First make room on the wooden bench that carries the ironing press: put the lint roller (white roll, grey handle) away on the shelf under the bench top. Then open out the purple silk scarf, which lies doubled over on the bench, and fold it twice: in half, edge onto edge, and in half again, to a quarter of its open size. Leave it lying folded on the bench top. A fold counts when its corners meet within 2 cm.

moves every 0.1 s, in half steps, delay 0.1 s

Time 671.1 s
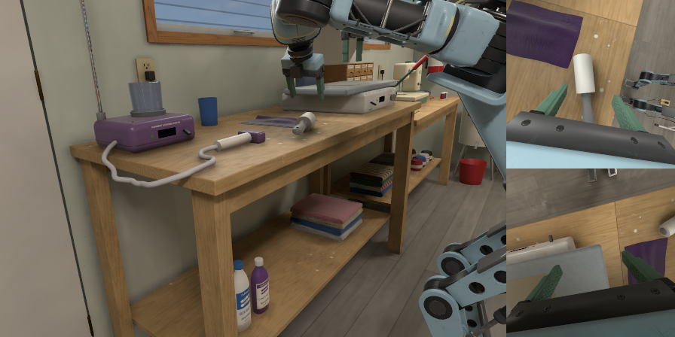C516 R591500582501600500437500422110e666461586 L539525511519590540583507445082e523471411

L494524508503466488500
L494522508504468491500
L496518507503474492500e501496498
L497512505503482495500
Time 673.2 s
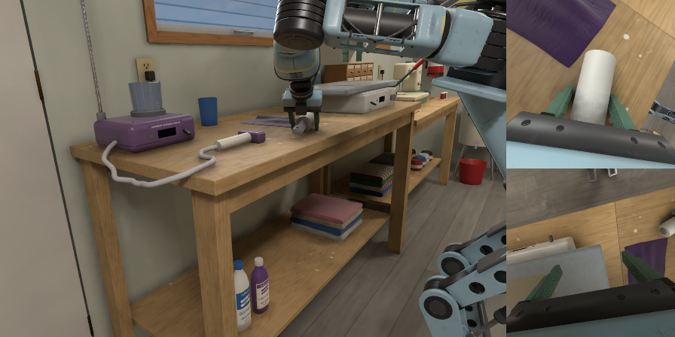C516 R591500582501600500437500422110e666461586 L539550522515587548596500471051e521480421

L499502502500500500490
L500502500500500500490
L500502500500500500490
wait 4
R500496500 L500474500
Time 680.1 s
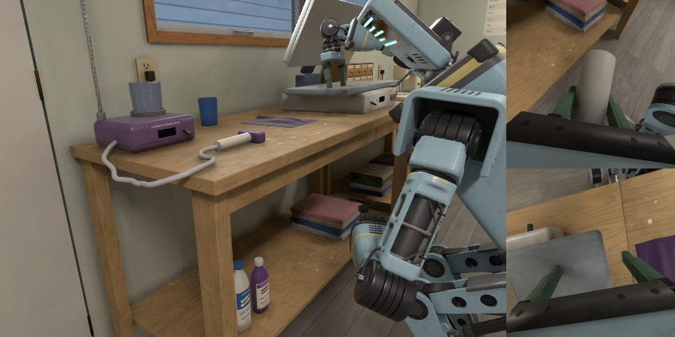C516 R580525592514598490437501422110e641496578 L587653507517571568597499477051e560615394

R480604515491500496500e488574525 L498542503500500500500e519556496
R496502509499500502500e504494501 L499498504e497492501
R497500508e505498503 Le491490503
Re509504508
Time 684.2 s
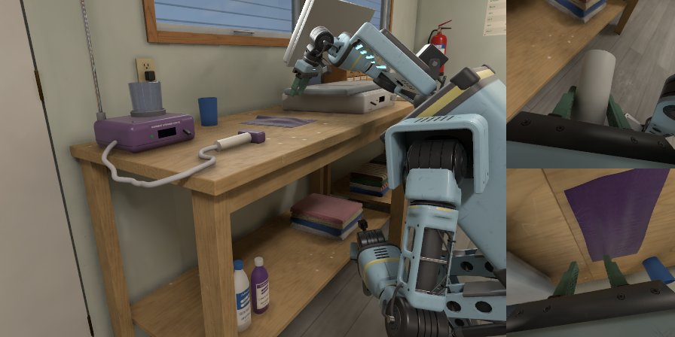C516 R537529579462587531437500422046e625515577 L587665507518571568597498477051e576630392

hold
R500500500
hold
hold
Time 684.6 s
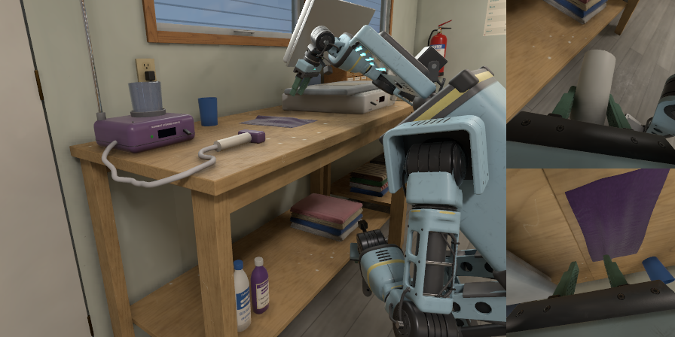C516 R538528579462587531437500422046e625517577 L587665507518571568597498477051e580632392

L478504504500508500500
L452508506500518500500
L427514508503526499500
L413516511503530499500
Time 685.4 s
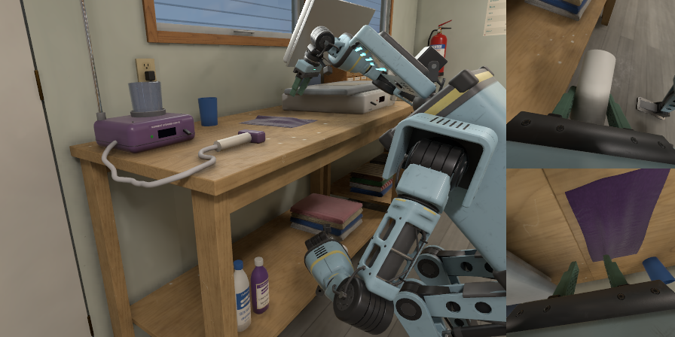C516 R538528579462587531437500422046e625517577 L560670512539570560585499447051e551625401

L422526558491506506500
L432530572487496508500
L447534582482486512500
L457536589481478514500
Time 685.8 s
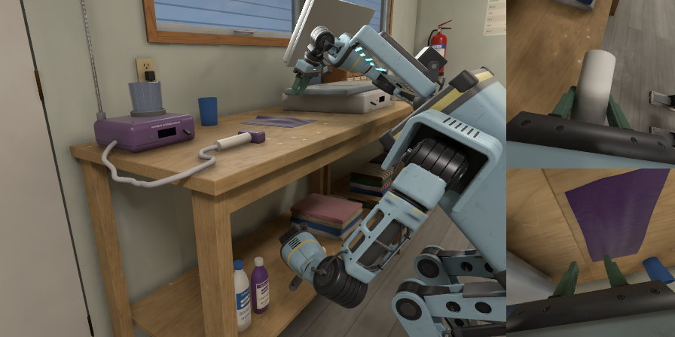C516 R538528579462587531437500422046e625517577 L544676526538575554583498444051e543623419

L464544589481474514500
L470554581484474513500
L478570558488480511500
L486580534493488507500
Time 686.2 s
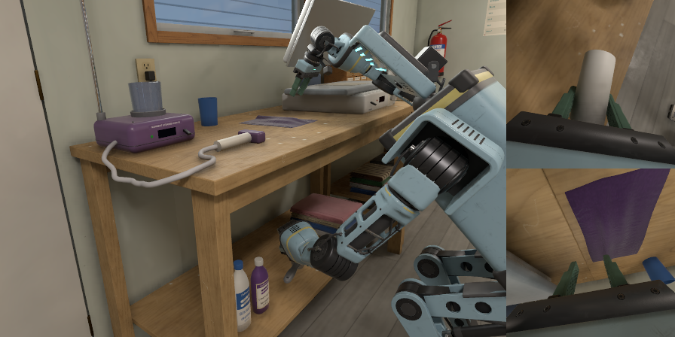C516 R538528579462587531437500422046e625517577 L537689545521586547592499460051e547621448

L493572514497494505500
L498556503
L499530497
L501510498
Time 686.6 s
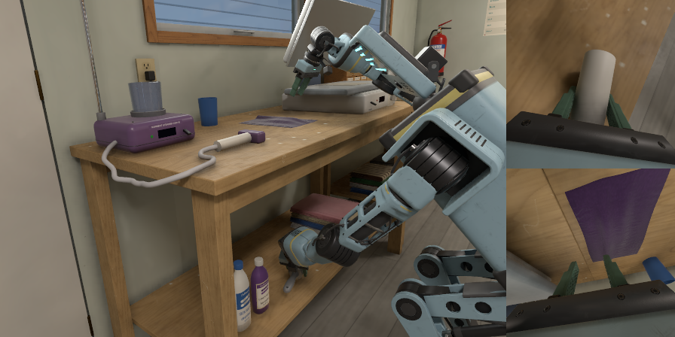C516 R538528579462587531437500422046e625517577 L536701547519587546593500463051e551620456

hold
hold
hold
L500504500
L500508500
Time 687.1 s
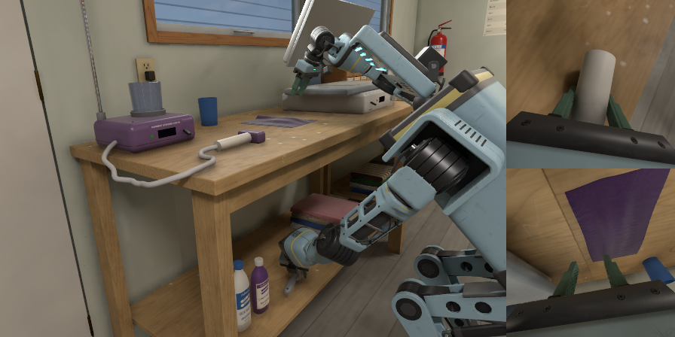C516 R538528579462587531437500422046e625517577 L536702547519587546593500463051e552620457

L500510500
L498512499
L498512499
L500510500
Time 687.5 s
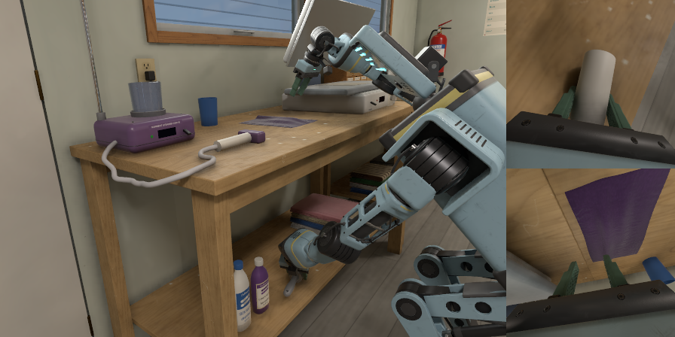C516 R538529579462587531437500422046e625517577 L536704547519587546593500463051e553619459

L500510500
L498512499
L500500500
hold
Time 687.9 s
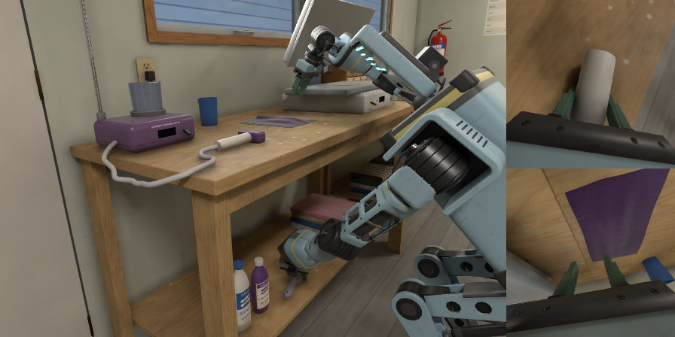C516 R538528578462587531437500422046e625517577 L536705547520586547593499462051e553618461

hold
hold
hold
hold
L498500499500500500527
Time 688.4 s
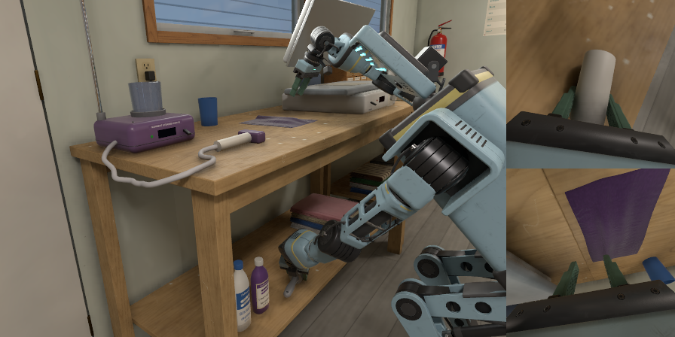C516 R538529579462587531437500422046e625517577 L536705547519586547593500463051e553619460

hold
hold
hold
hold
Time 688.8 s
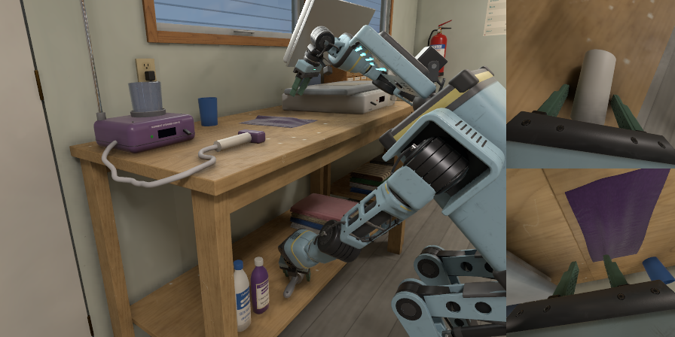C516 R538528579462587531437500422046e625517577 L536705547519586547593500463078e553619460

hold
hold
hold
hold
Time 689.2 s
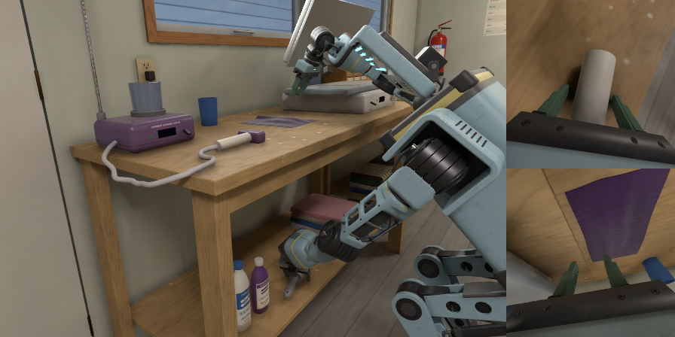C516 R538528579462587531437500422046e625517577 L536705547519586547593500463078e553619460

hold
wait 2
L499478494
L499450487
L497426479
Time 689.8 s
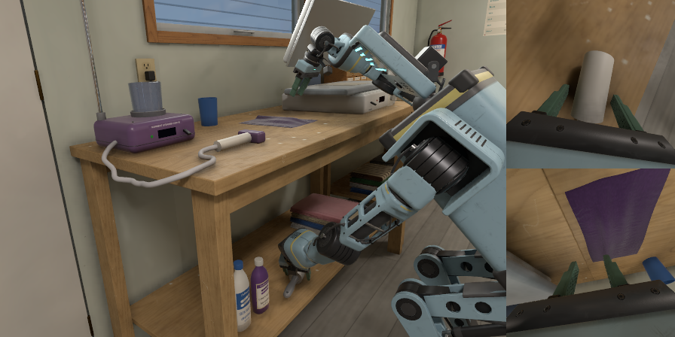C516 R538529579462587531437500422046e625517577 L535700545518587546593500463078e550620453

L501414469501500498500
L519420455505500496500
L536434440508500496500
L550460425509502494500
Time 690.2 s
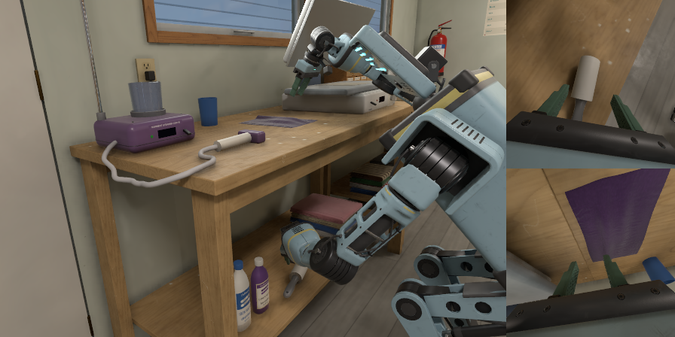C516 R538529579462587531437500422046e625517577 L539683536519585549593501463078e544622434

L556482417512504493500
L549500410510504492500e518512391
L538508405509504494500
L527518403508506496500
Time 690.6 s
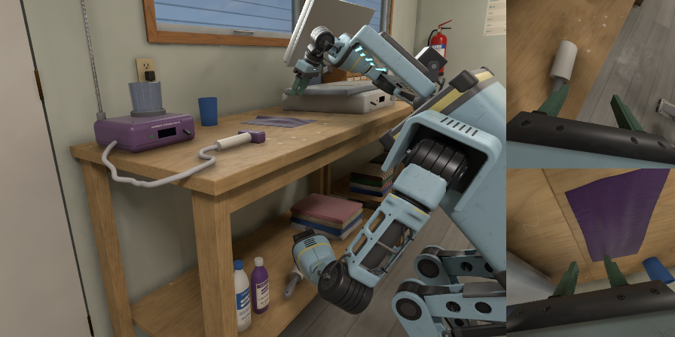C516 R538529579462587531437500422046e625517577 L547681519523581554592500461078e546624416

L518524401508508496500
L513526405505508496500
L511524413504506498500
L509520429504504498500
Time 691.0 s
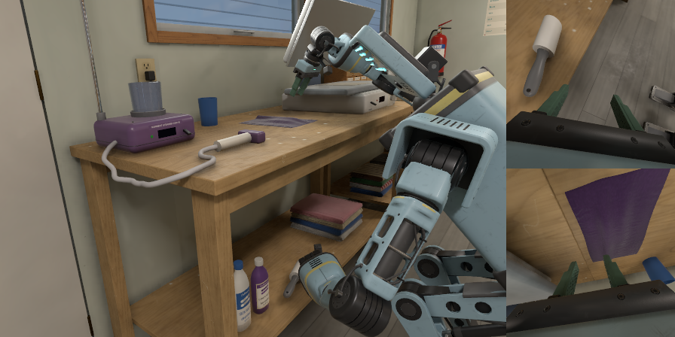C516 R538528579462587531437500422046e625517577 L551686498527578556590500457078e548621396

L506514448502504497500
L502508472
hold
hold
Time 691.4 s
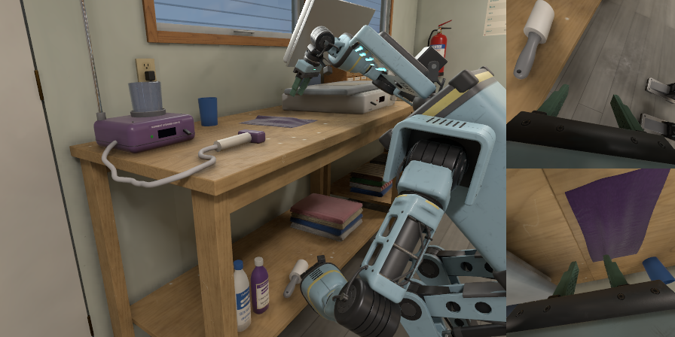C516 R538528579462587531437500422046e625517577 L552688489529577557589500455078e548617387

hold
R500496500 L500496500
R501484498e502486497 L499486502502500501500e506488499
R502468497e504472493 L499472502e512474501
R504454498502500501500e505458489 L499458502e512462503
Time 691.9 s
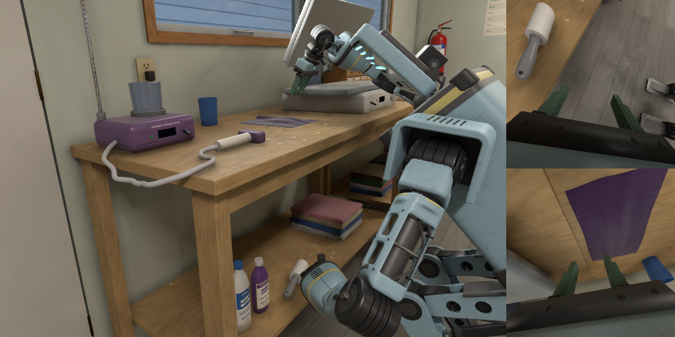C516 R538526579462587531437500422046e625516577 L552686489529576558589500455078e548616387

R501450498e505452486 L500450500e509456501
R500446500e502448482 L499444502e506452499
R501450498e503452485 L500452500e507456500
R500458500e505458489 L500458500e508458503
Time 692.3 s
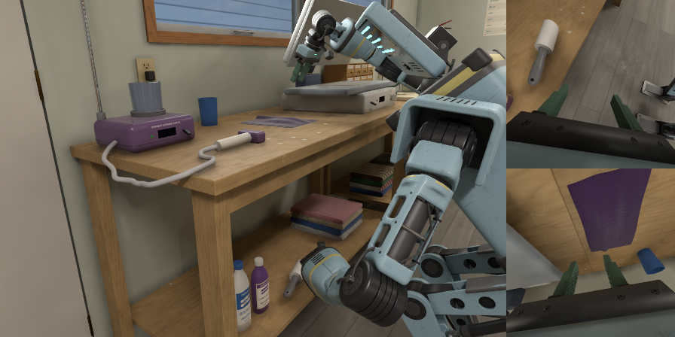C516 R538514578461587531437500422046e626505573 L552675490529576558589501455078e550607387

R499460502e503458488 L500458500499500502500e506458502
R499462502e504458491 L500462500e506458502
R500460500e504458491 L500462500e506458502
R499460502e503458488 L500460500e506458502
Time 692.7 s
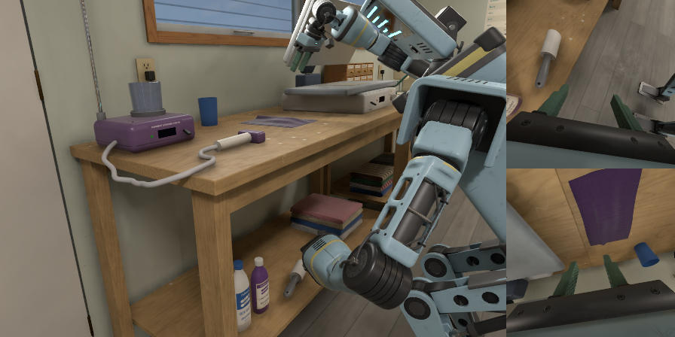C516 R538504578462587531437500422046e626493570 L552665490528577558589501455078e552595387

R497460501e502458489 L500460500e506458502
R497460501e502458489 L503460499e506458502
R499462502e502458489 L501460498e504458501
R499470502e503464492 L501468498e505462503
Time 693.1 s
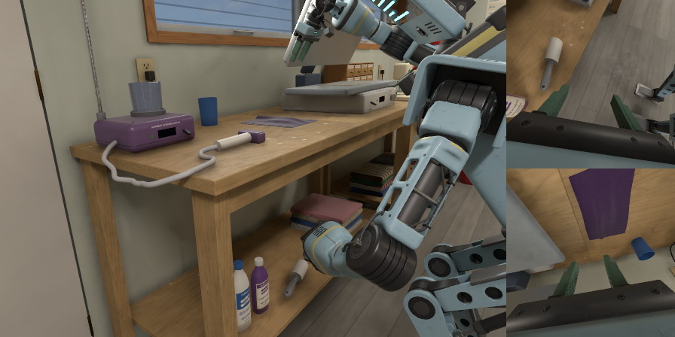C516 R538496578461587531437500422046e627486568 L552657489528577557589501455078e553588387

R497482501e502474497 L501480498498500499500e506470506
R497496501498500499500
R499502502
hold
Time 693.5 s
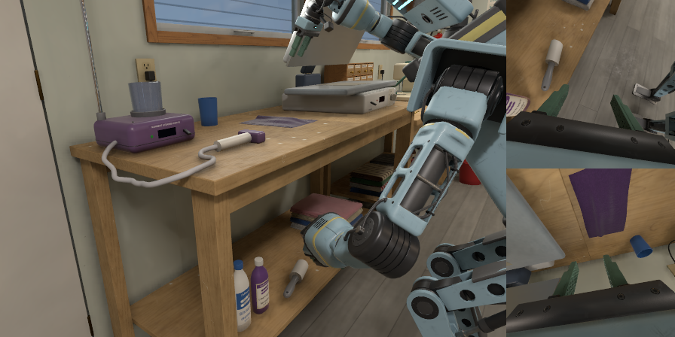C516 R538494579462587530437500422046e627481567 L553654489529577557589500455078e554582388

hold
hold
R501496498
R501486498e503486499 L499486502e500488500
